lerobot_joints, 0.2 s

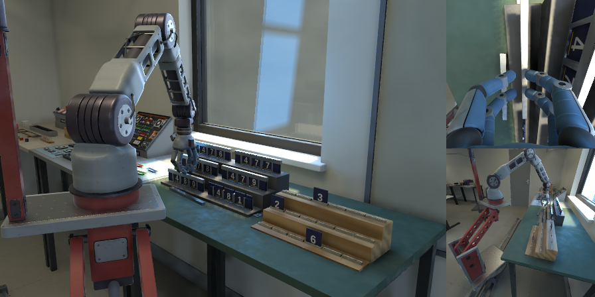R joints 30 52 91 0 37 34, 753 -310 87, 1 0 -100, 44 -90 0, 14, tips 19 -15 146, 18 15 146, -18 15 146, -18 -15 146. Torso joints 522. Base. Camera -746 -1 516, 93 -29 -22, -30 -95 0
{"j1.pos": 30.1, "j2.pos": 51.7, "j3.pos": 90.9, "j4.pos": 0.2, "j5.pos": 37.0, "j6.pos": 33.8, "grip.pos": 11, "thumb_x.pos": 18.5, "thumb_y.pos": -15.1, "thumb_z.pos": 145.5, "index_x.pos": 18.4, "index_y.pos": 15.0, "index_z.pos": 145.7, "middle_x.pos": -18.4, "middle_y.pos": 14.6, "middle_z.pos": 145.5, "ring_x.pos": -18.4, "ring_y.pos": -14.7, "ring_z.pos": 145.5, "t1.pos": 521.9, "forward.pos": 0.0, "left.pos": 0.0, "turn_left.pos": 0.0}

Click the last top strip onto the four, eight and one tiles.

{"j1.pos": 31.1, "j2.pos": 48.4, "j3.pos": 99.1, "j4.pos": -0.4, "j5.pos": 32.5, "j6.pos": 35.4, "grip.pos": 14, "thumb_x.pos": 18.5, "thumb_y.pos": -17.1, "thumb_z.pos": 146.5, "index_x.pos": 18.4, "index_y.pos": 17.0, "index_z.pos": 146.7, "middle_x.pos": -18.4, "middle_y.pos": 16.6, "middle_z.pos": 146.5, "ring_x.pos": -18.4, "ring_y.pos": -16.7, "ring_z.pos": 146.5, "t1.pos": 521.9, "forward.pos": 0.0, "left.pos": 0.0, "turn_left.pos": 0.0}
